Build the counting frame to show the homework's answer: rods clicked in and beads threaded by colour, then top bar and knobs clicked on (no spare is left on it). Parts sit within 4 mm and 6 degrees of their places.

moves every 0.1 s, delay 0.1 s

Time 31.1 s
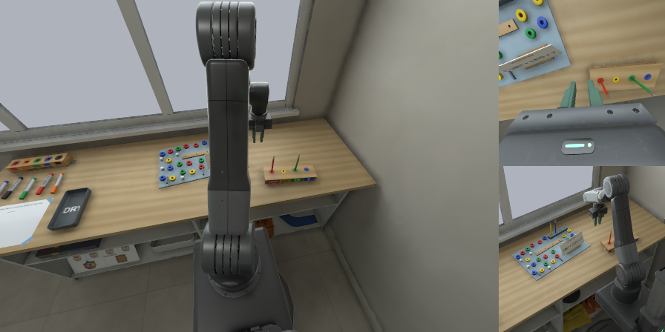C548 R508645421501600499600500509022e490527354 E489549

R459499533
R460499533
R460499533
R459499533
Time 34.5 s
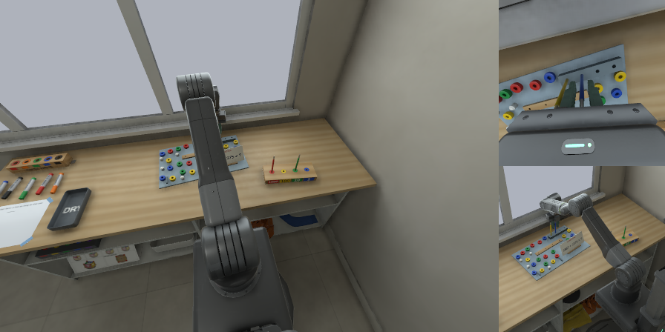C548 R458672464500600500600500509022e465568383 E489549

hold
hold
R500499499500500500478
hold
hold
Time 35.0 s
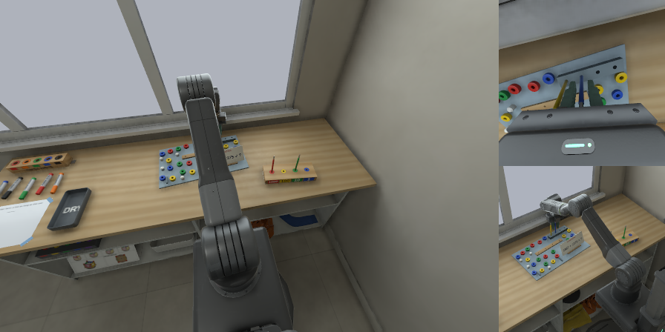C548 R458673464500600500600500509022e465569383 E489549

hold
hold
hold
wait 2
R500492499
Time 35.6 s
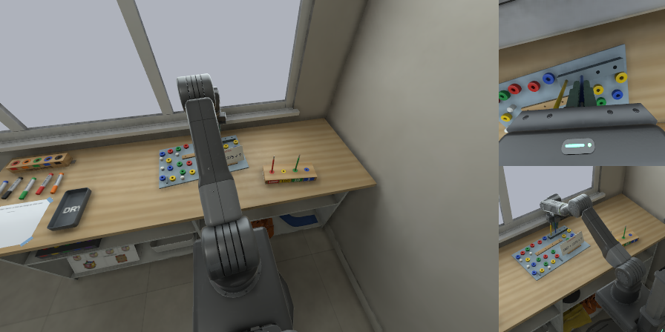C548 R458673464500600500600500509007e465569383 E489549

R500483499
R500470499
R503462498
R515463492
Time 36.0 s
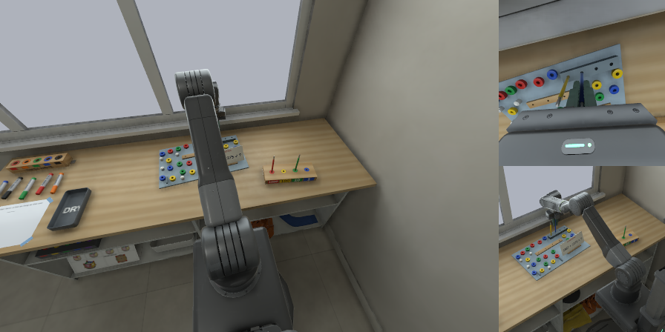C548 R459661464500600500600500509007e466562380 E489549

R529471485
R539484481
R544496478
R546501477
